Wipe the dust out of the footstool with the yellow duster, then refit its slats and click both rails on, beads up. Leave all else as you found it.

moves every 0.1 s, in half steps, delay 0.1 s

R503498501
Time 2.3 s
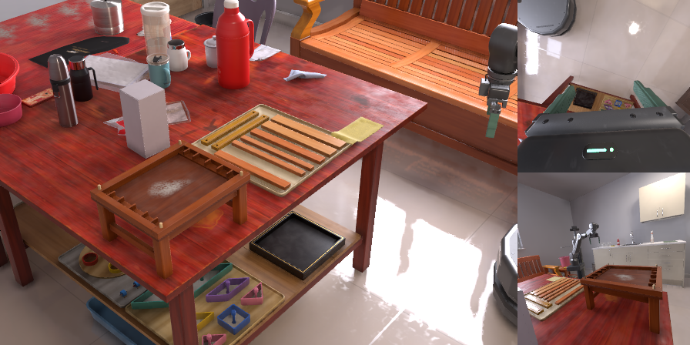C535 R644722618500600500472500404110e721687664

B501501500
B503504500
B505507500
B508511500
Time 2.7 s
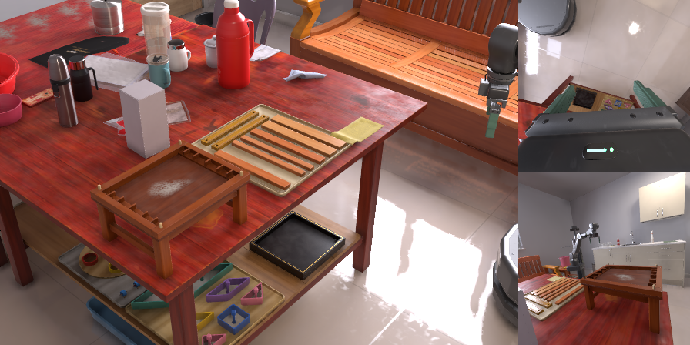C535 R642722617500600500472500404110e719687663

B511515500
B513519500
B516522500
B518525500
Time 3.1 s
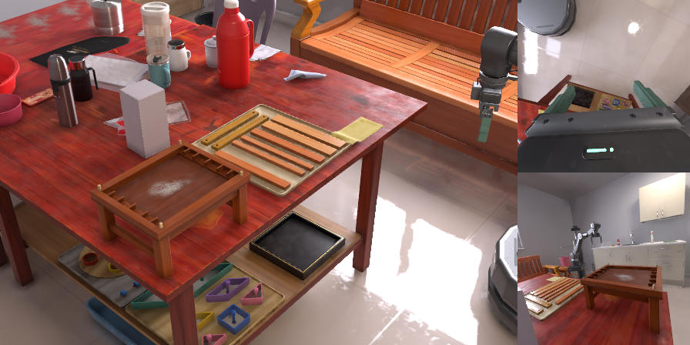C535 R635722611500600500472500404110e711687657

B521528500
B523531500
B526535501
B528538501
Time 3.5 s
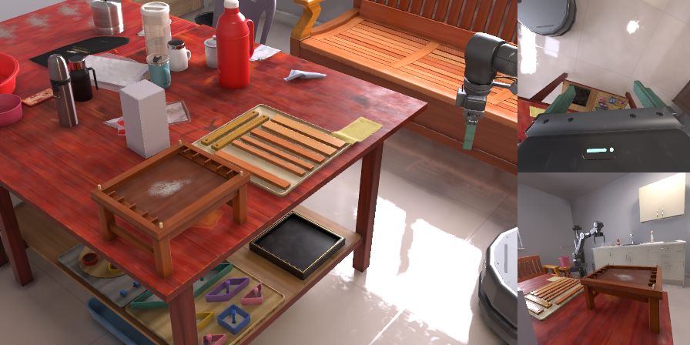C535 R622722601500600500472500404110e698687647

B530541500
B531543500
B533546500
B535548500
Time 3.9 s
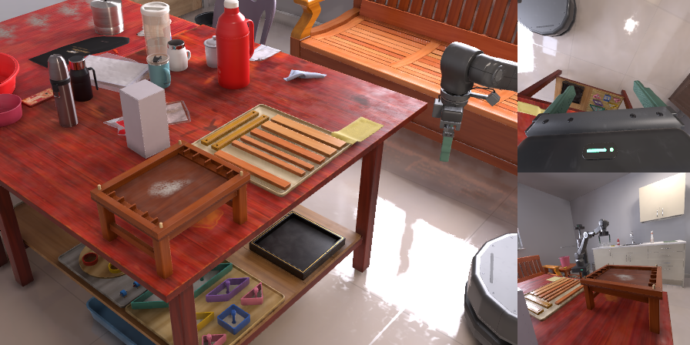C535 R604722587500600500472500404110e680687633

B537551500
B538553501
B540554501
B541555500
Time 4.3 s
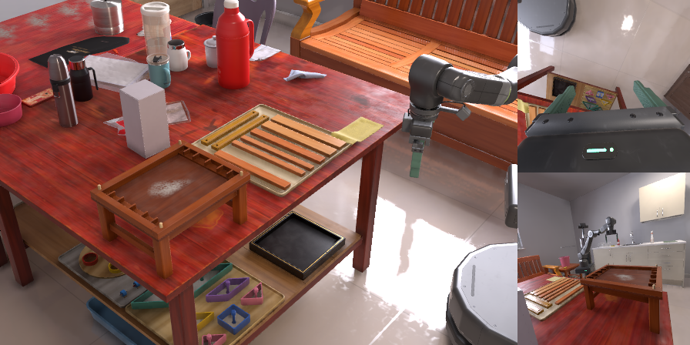C535 R582722569500600500472500404110e658687616

B542557500
B543559500
B543560501
B544561501
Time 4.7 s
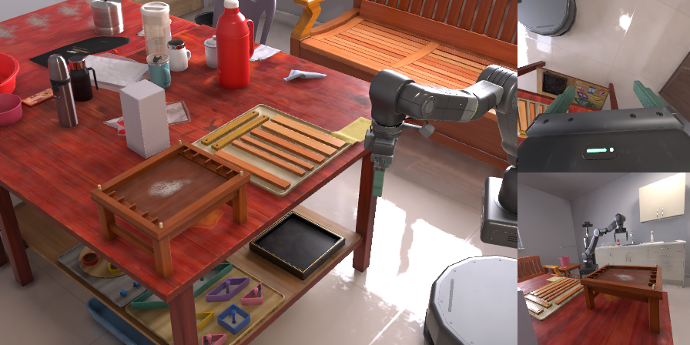C535 R557722550500600500472500404110e633687597

B545561500
B545561500
B545561500
B544562501
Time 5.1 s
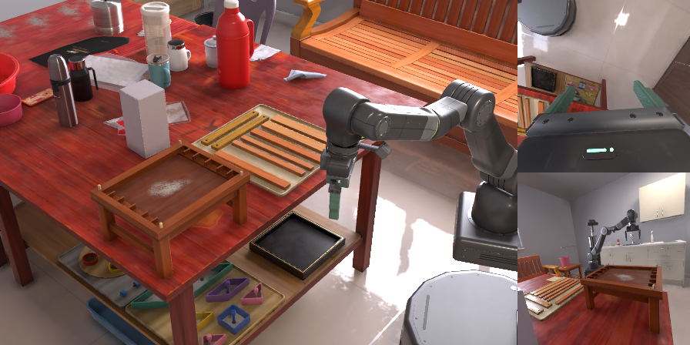C535 R531722530500600500472500404110e607687577

B544561501
B544560501
B544560500
B543559500
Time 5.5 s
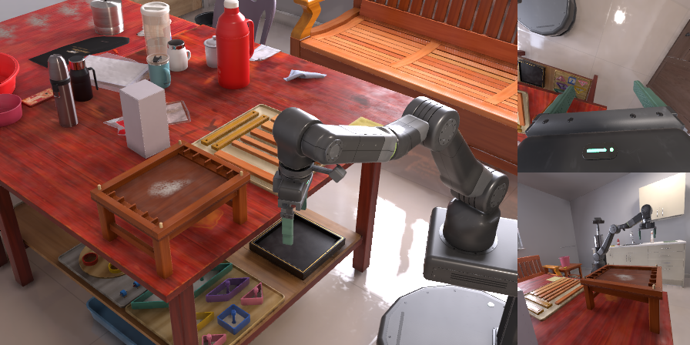C535 R505722510500600500472500404110e582687557

B542558500
B541556500
B540555500
B539553501
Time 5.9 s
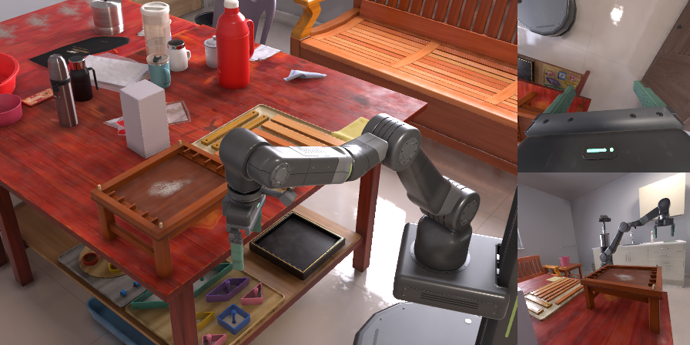C535 R481722492500600500472500404110e558687538

B537551501
B536548500
B534546500
B532544500
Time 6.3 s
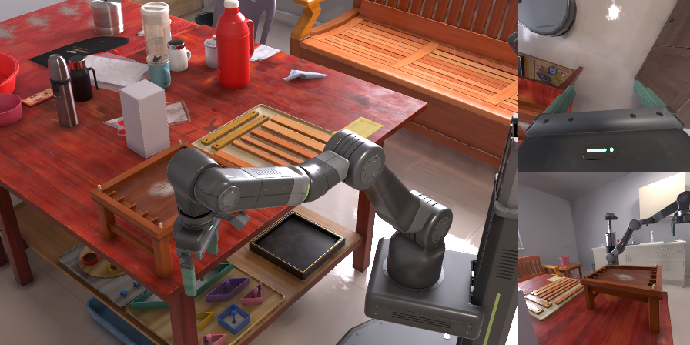C535 R460722475500600500473500404110e537687522

B530542500
B528539500
B526535501
B523532501
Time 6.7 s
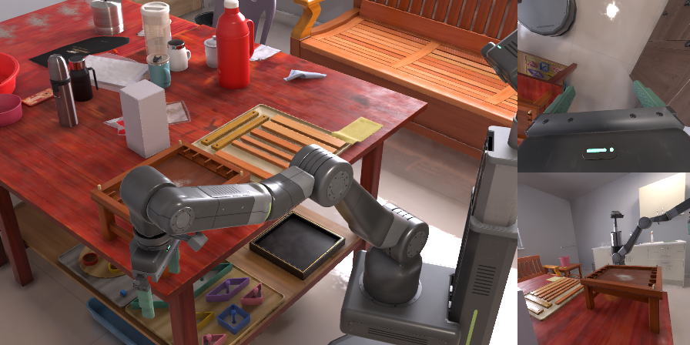C535 R444722462500600500473500404110e520687509

B521529500
B519526500
B517522500
B514519500
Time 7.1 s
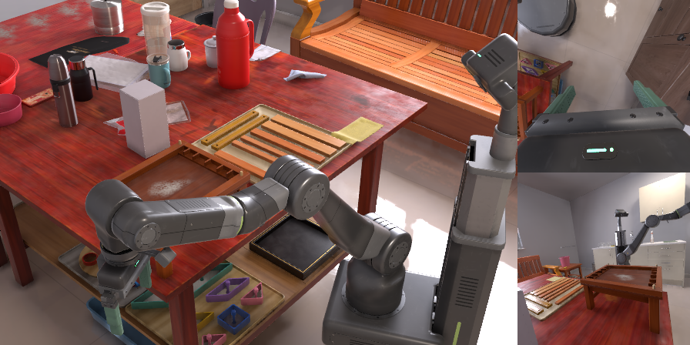C535 R433722453500600500473500404110e509687501

B511515500
B508512500
B506508500
B503505500
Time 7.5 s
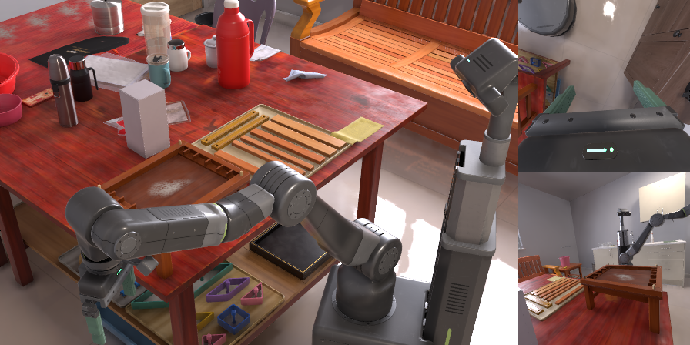C535 R428722449500600500473500404110e504687497

hold
hold
hold
hold
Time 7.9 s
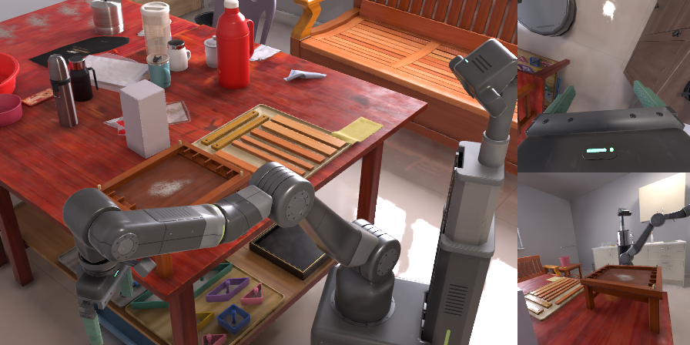C535 R427722449500600500473500404110e504687496

R515502522503502496460
R527506545507504492460
R542510571509506487460
R553516586510510484500
